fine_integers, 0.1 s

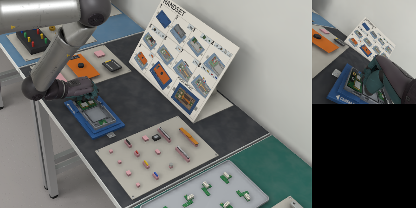R 462 51 42, 45 -1 -89, 89 -1 45, 0, tips 21 44 80, 17 46 124, 6 44 74, -10 40 66, -22 39 60. Base. Camera -64 -952 979, 48 59 -64, 81 -58 7
46152,5083,4230,19698,19462,4659,0,2127,4424,8016,1750,4595,12390,600,4372,7443,-991,3988,6627,-2210,3899,5962,0,0,0

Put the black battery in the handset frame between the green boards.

46458,4632,6167,19698,19447,4669,0,2123,4435,8021,1750,4795,12490,604,4309,7465,-989,3989,6618,-2175,3836,5986,-12,0,0
